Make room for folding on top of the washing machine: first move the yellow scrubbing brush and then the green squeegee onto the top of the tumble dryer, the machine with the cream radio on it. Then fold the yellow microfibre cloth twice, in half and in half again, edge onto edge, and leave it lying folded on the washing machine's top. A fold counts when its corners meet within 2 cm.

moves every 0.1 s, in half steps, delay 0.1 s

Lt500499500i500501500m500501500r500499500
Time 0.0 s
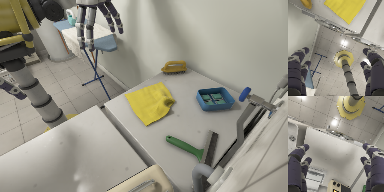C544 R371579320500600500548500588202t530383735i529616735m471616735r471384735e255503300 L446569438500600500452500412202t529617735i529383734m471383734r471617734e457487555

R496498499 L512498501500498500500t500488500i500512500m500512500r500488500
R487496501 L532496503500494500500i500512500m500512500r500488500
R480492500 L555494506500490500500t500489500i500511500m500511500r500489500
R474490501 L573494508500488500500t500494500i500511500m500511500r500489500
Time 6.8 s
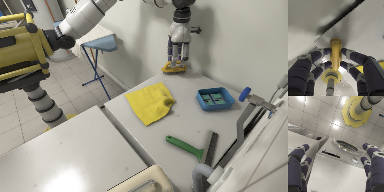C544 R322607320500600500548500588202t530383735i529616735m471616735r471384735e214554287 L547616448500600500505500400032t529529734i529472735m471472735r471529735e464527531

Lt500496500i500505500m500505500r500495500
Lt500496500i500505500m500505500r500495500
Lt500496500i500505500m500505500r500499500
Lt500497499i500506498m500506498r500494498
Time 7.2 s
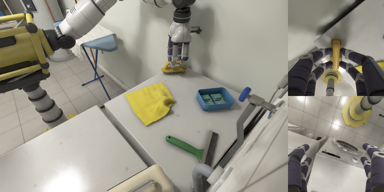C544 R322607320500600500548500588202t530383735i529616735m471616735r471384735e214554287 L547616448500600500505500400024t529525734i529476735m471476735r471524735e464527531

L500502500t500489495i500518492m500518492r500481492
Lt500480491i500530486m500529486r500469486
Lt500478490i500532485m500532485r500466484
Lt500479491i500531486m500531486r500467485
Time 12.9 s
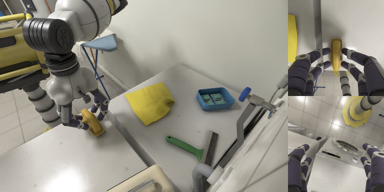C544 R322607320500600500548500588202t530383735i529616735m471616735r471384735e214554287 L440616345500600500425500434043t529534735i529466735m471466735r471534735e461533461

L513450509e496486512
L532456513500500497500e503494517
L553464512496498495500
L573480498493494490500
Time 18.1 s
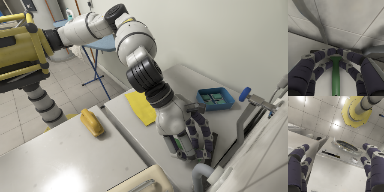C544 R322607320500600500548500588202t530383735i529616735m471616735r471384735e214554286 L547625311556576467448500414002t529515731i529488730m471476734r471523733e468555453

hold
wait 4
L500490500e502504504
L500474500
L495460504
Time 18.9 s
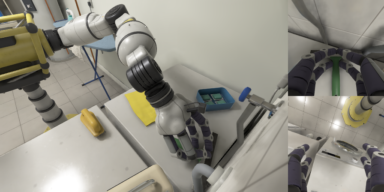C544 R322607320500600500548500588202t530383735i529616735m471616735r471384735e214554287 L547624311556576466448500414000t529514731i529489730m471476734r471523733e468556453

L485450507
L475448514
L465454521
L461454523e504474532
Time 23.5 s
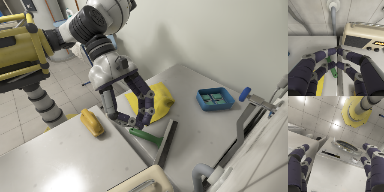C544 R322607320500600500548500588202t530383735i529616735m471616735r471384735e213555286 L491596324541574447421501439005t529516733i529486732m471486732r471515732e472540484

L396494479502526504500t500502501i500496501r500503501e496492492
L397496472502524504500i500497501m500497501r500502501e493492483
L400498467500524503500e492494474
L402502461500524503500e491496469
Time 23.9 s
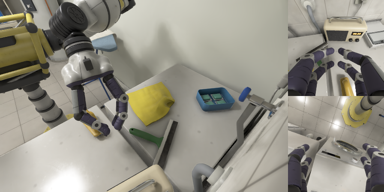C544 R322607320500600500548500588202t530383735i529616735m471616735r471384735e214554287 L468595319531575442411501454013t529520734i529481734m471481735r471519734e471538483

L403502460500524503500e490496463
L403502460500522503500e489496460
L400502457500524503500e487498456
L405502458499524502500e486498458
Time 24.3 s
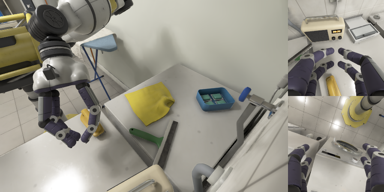C544 R322607320500600500548500588202t530383735i529616735m471616735r471384735e214554287 L446595310520576438405501469013t529520734i529481734m471480734r471520734e468536475

L406504459499524502500e488502459
L407512462499526502500e491508459
L420528464499524502500e495516462
L441552472498516503500e499522467
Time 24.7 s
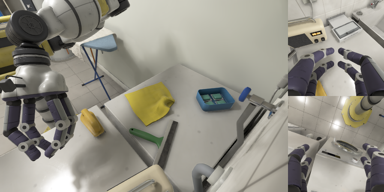C544 R322607320500600500548500588202t530383735i529616735m471616735r471384735e214554287 L425597301509576436401501487013t529520734i529481734m471480734r471520734e464535465

L465570484e505528476
L484582495e511532485
L496582499499502502500e513532492
L502574501e514532495
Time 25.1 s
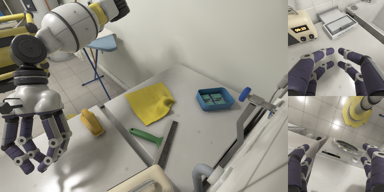C544 R322607320500600500548500588202t530383735i529616735m471616735r471384735e214554287 L417613298506576435400501491013t529520734i529481734m471480734r471520734e464540458

L502558501e510526497
L502540501e507518497
L502528501
hold
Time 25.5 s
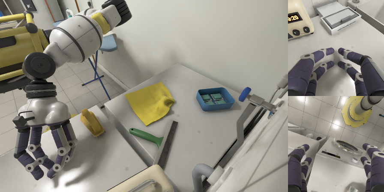C544 R322607320500600500548500588202t530383735i529616735m471616735r471384735e214554287 L418624298505575435400500492013t529520734i529481734m471480734r471520734e466545457

L499506502
hold
hold
L500484500t500513500i500487500m500486500r500513500
L502464501t500523501i500476501m500472500r500523501
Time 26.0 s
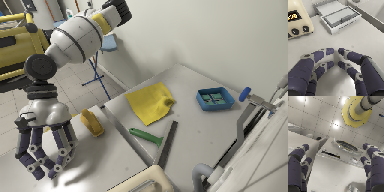C544 R322607320500600500548500588202t530383735i529616735m471616735r471384735e214554286 L418625298505576435400500492014t529520734i529481734m471480734r471520734e466546457

L508446503t500521500i500478500m500476500e498484513
L521438505500498500500m500487500r500513500e498484516
L541450512502486501500m500498500e497480518
L556466518502476501500e497478518
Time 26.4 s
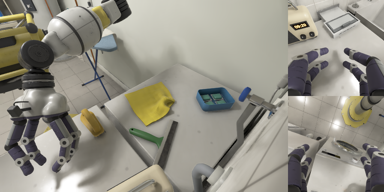C544 R322607320500600500548500588202t530383735i529616735m471616735r471384735e214554287 L421613299506576435400500490059t529543734i529458734m471456734r471542735e466542460

L574480524502470501500r500501500e499480522
L588492529502468501500m500501500e501486523
L594498531503466500500e502490521
L593496528503466500500e501492516
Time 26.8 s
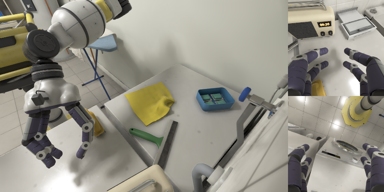C544 R322607320500600500548500588202t530383735i529616735m471616735r471384735e213554287 L439609305520577439405498468060t529543734i529457734m471457734r471542734e466539465

L593494528503466500500e499490512
L595496529503466500500e499490509
L593498528503466500500e498492506
L594498526504466498500e496494499
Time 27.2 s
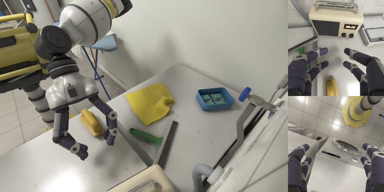C544 R322607320500600500548500588202t530383735i529616735m471616735r471384735e213554287 L460608312533578446416498445060t529543734i529457734m471457734r471542734e467538469

L594500524504468498500e495494494
L597500523504466498500e494494491
L597500523503466500500e495496486
L595500522503466500500e493498483
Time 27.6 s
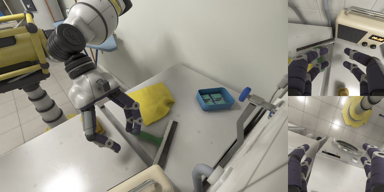C544 R322607320500600500548500588202t530383735i529616735m471616735r471384735e214554287 L481608318544579458432498427061t529543734i529457734m471457734r471542734e467537469

L598502522504466498500e492500480
L594506521502466497500e493504475
L579518513502476497500
L564528507502484497500
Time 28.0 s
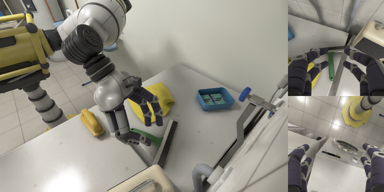C544 R322607320500600500548500588202t530383735i529616735m471616735r471384735e214554287 L502609323551581471452499413061t529543734i529457734m471457734r471542734e466538466

L543532502
L526526499
L510514500
L501504498
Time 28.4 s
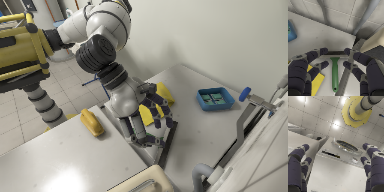C544 R322607320500600500548500588202t530383735i529616735m471616735r471384735e214554287 L511615324553581474456500410061t529543734i529457734m471457734r471542734e466540463

hold
hold
L502518501500498500500t500496500i500504500m500505500r500495500
L502532504500496500500e507516497
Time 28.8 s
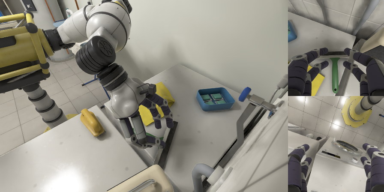C544 R322607320500600500548500588202t530383735i529616735m471616735r471384735e214554287 L511616324554580474456500410060t529543734i529457734m471457734r471542734e466540463

L502542504498496499500t500496500i500504500m500505500r500495500
L500540503498496499500t500496500i500504500m500505500r500495500
L499534502t500496500i500504500m500505500r500496500
L498524499t500496500i500504500
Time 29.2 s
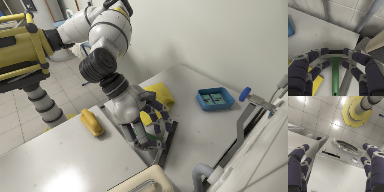C544 R322607320500600500548500588202t530383735i529616735m471616735r471384735e214554286 L511624324555580475459500409050t529537734i529462734m471464734r471536734e467543463

L500512500t500499500i500502500r500498500
Lt500496499i500506498m500507498r500493498
Lt500493498i500511497m500512497r500488497
Lt500492498i500512497m500514496r500486496
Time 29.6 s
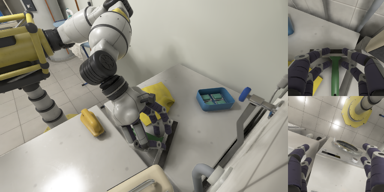C544 R322607320500600500548500588202t530383735i529616735m471616735r471384735e214554286 L511625324555580475459500409041t529533734i529467733m471467734r471533734e468544462

Lt500496499i500506499m500508499r500492499
L502504501t500496499i500505499m500507499r500494499
L502500501m500506499r500494499
L503500500t500495499i500505499m500508498r500492498
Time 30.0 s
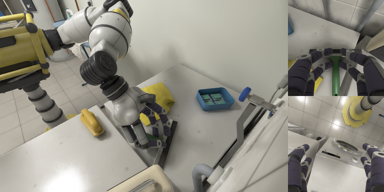C544 R322607320500600500548500588202t530383735i529616735m471616735r471384735e214554286 L511626324555580475459500409025t529526732i529477731m471475732r471524732e468544462

L501500498i500505499m500508498r500492498
Lt500497500m500508498r500492498
Li500502500
hold
hold
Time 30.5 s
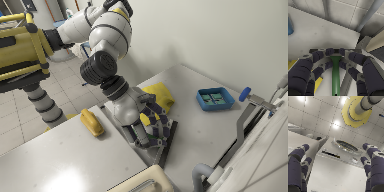C544 R322607320500600500548500588202t530383735i529616735m471616735r471384735e214554287 L511626324555580475459500409015t529522732i529482730m471476732r471523732e467544462

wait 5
L499484504
L495466511e501490513
L487450518500504500500e503486527
L481448523500508500500e505482538
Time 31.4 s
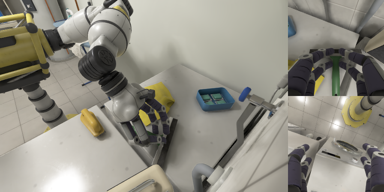C544 R322607320500600500548500588202t530383735i529616735m471616735r471384735e214554287 L510621326555580475458500409015t529522732i529482730m471476732r471524732e468543464

L472448529502514501500e506480549
L464444533502518501500e507480559
L461444536500518503500e507484562
L464450533500518503500e506488556
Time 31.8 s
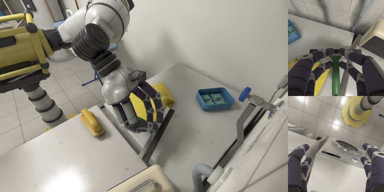C544 R322607320500600500548500588202t530383735i529616735m471616735r471384735e213554286 L503609332552579468448500415015t529522732i529482730m471476732r471524732e469538475

L471458526502514501500e504492542
L480470518502510501500
L490488507
hold
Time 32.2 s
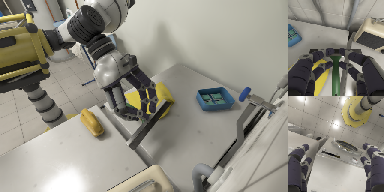C544 R322607320500600500548500588202t530383735i529616735m471616735r471384735e213554287 L497601337549579463439500420015t529522732i529482730m471476733r471524732e470536485

hold
hold
hold
L485496489500506500500
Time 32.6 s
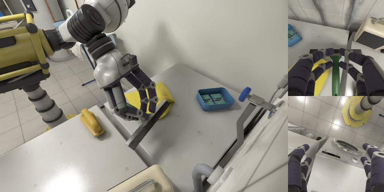C544 R322607320500600500548500588202t530383735i529616735m471616735r471384735e214554287 L497601337548580464440500420015t529522732i529482730m471476733r471524732e470536485

L466490478500514500500
L446484466500522500500
L435482457500526500500e498498486
L430484454500528500500e499502482
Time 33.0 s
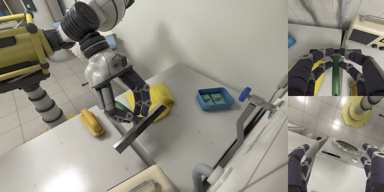C544 R322607320500600500548500588202t530383735i529616735m471616735r471384735e214554287 L489598331544580458430501428015t529522732i529482731m471476733r471524732e469535484

L424486452499532502500e497502480
L421488452499532502500e497502483
L423490456499532502500e497502480
L422494458499530502500e497504480
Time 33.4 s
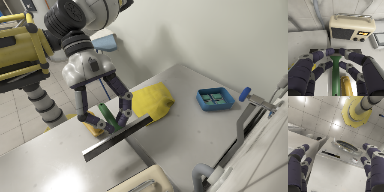C544 R322607320500600500548500588202t530383735i529616735m471616735r471384735e214554287 L471595321533580450416501446015t529522732i529482730m471476733r471524732e468535479

L421496460499530502500e498506479
L419500461499530502500e498506476
L417502462498530503500e497508473
L417506465499528502500e497510473
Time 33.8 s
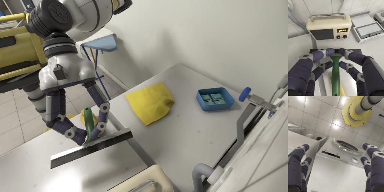C544 R322607320500600500548500588202t530383735i529616735m471616735r471384735e214554287 L453595312521580444406501466015t529522732i529482730m471476733r471524732e467535473

L416506466499528502500e497512470
L417506467499528502500e495512469
L417510467500530503500e496514468
L423520466499530502500e499520467
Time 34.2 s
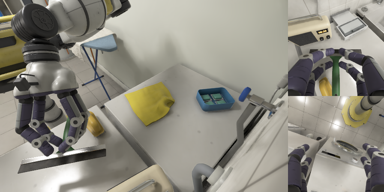C544 R322607320500600500548500588202t530383735i529616735m471616735r471384735e214554287 L434596304509580441401501487015t529522732i529482730m471476733r471524732e465536466

L430532471499530502500e496512475
L448552480498520503500e492498484
L468566487e497502488
L485576497e507520490
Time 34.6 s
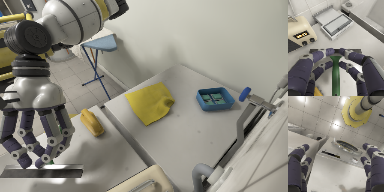C544 R322607320500600500548500588202t530383735i529616735m471616735r471384735e214554287 L420605298498580440400501504015t529522732i529482730m471476733r471524732e463537459

L499578502e512528497
L503570502e512528497
L503554502e510522497
L500538503e505514496
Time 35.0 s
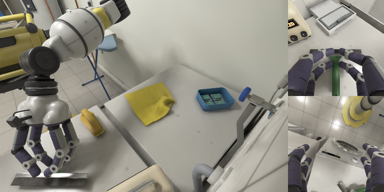C544 R322607320500600500548500588202t530383735i529616735m471616735r471384735e214554286 L419621298498580440400500504015t529522732i529482730m471476733r471524732e465542457

L500528503e502510494
L502514501e501506496
hold
L500502500
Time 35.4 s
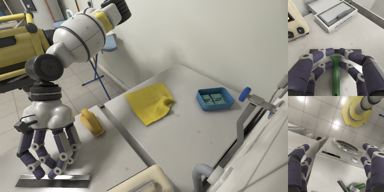C544 R322607320500600500548500588202t530383735i529616735m471616735r471384735e214554287 L419625298498580440400500504015t529522732i529482730m471476732r471524732e466544457

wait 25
Lt500501500i500499500m500507498r500493498
Lt500504501i500495501m500502499r500498499
Lt500509502i500488503m500494501r500506501
Lt500510503i500486504m500491502r500509502
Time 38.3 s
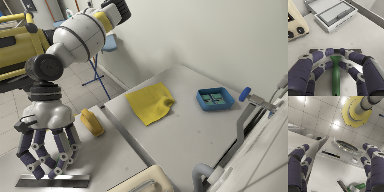C544 R322607320500600500548500588202t530383735i529616735m471616735r471384735e214554287 L419626298498580440400500504019t529524732i529479731m471476732r471524732e465544457

Lm500490502r500510502
Lm500491502r500509502
Lm500492502r500508502
Lm500494502
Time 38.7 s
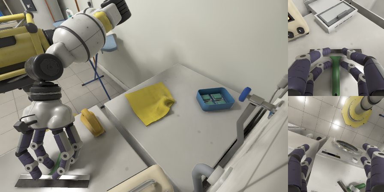C544 R322607320500600500548500588202t530383735i529616735m471616735r471384735e214554287 L419625298498580440400500504040t529533735i529467735m471468734r471532734e465544457

Lm500495502r500505502
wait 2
L501486498t500510500i500490500m500486501r500513501
L501464498t500516500i500484500m500478501r500522500
L500440500m500485499r500515499e494480505
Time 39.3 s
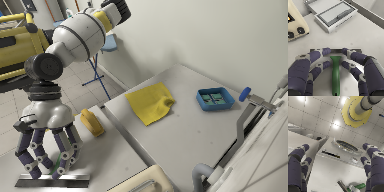C544 R322607320500600500548500588202t530383735i529616735m471616735r471384735e214554287 L419624298498580440400500504044t529535735i529466735m471462735r471538736e465544457

L499428502m500496499r500505499e491476506
L506428502m500503499r500497499e491476509
L517430507e497482515
L539444521500504500500e511496533
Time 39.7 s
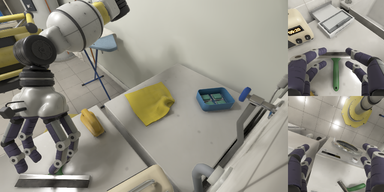C544 R322607320500600500548500588202t530383735i529616735m471616735r471384735e214554287 L419610298497580439400500504072t529549735i529451735m471449735r471551735e464539459

L561458532499506502500r500499500e525514550
L583476543497508500500
L594492548497510500500e529514573
L596496552499510502500e525510575
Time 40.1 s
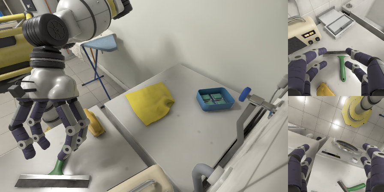C544 R322607320500600500548500588202t530383735i529616735m471616735r471384735e213554286 L431600305495579439400500508072t529549735i529451735m471451735r471549734e468540469

L591496551499508502500e518504570
L594500554499508502500e517508569
L591500556497508500500e515508565
L588504559498508499500
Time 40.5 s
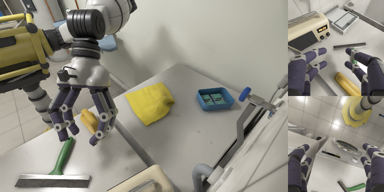C544 R322607320500600500548500588202t530383735i529616735m471616735r471384735e213554286 L452599316489578438401499516072t529549735i529451735m471451735r471549734e473542485

L583504563500508500500e513516561
L583510565500508500500e508514560
L581512569500508500500e511524560
L579514572500508500500e514538559
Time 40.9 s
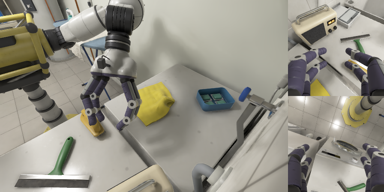C544 R322607320500600500548500588202t530383735i529616735m471616735r471384735e213554286 L471600330485576437403500523072t529549735i529451735m471451735r471549734e476546500

L574514571500508500500e507524555
L572518574500508500500e503520557
L570516573500508500500e504526552
L571520576500508500500
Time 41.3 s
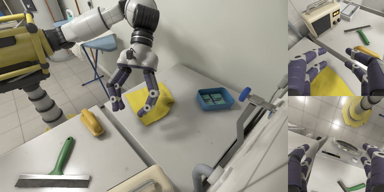C544 R322607320500600500548500588202t530383735i529616735m471616735r471384735e213554286 L487603346480575437405500530072t529549735i529451735m471451735r471549734e479553514

L574520576500508500500
L567518568500506500500
L563520563502504501500
L559522555503502500500e498510523
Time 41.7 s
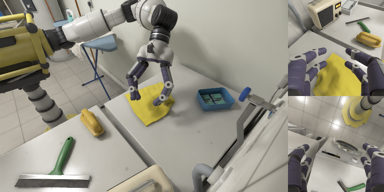C544 R322607320500600500548500588202t530383735i529616735m471616735r471384735e213554286 L503607363476574437407500536072t529549735i529451735m471451735r471549734e479561524

L553522546e497502518
L540516534503500500500e497500510
L528514523
L513508509
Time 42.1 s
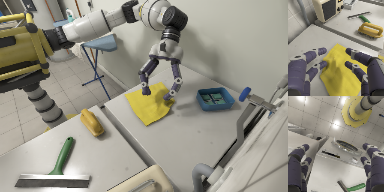C544 R322607320500600500548500588202t530383735i529616735m471616735r471384735e214554286 L514611373474574437407500538072t529549735i529451735m471451735r471549734e479563529

hold
L498498499
hold
L501504498
